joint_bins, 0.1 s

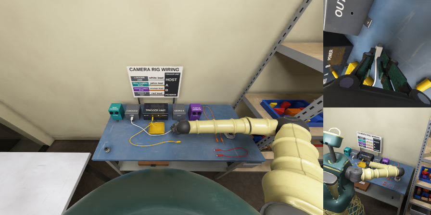R joints 71 49 77 127 -148 -65 164, 618 -100 28, 49 17 -85, -81 -27 -52, 19. Torso joints 730. Base. Camera 130 -1 780, 70 0 -72, 0 -100 0

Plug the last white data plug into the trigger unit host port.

132 125 128 124 142 126 123 43 128 128 128 128
